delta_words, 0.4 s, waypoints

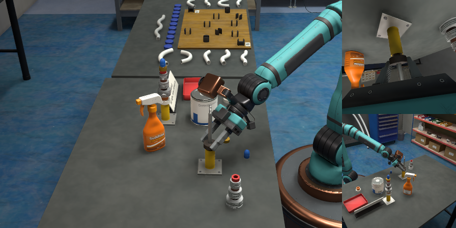R 89 864 1211, -67 62 -42, 53 0 -85, 42. Camera 967, -2 53 85, 100 4 0

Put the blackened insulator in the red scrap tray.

R right 1 up 162 tipaway 0 close 9
